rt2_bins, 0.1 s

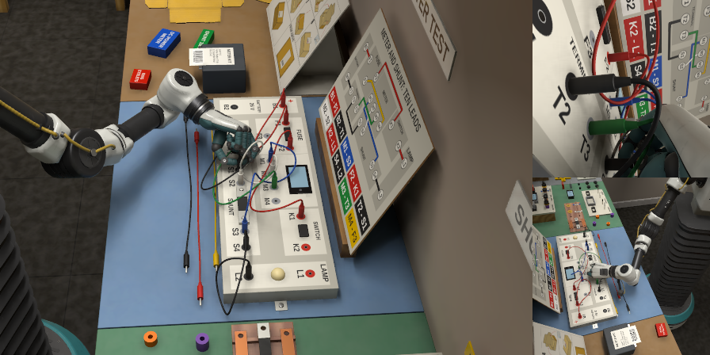R 337 -594 46, -62 -37 -69, 31 -93 22, 0, tips 11 38 105, 18 58 109, 6 45 63, -10 43 56, -22 42 51. Base. Camera -770 -922 1131, 70 17 -69, 27 -96 3

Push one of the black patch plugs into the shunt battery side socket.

0 128 127 130 128 128 128 255 127 127 129 128 128 129 128 128 128 128 128 128 128 128 128 128 128 128
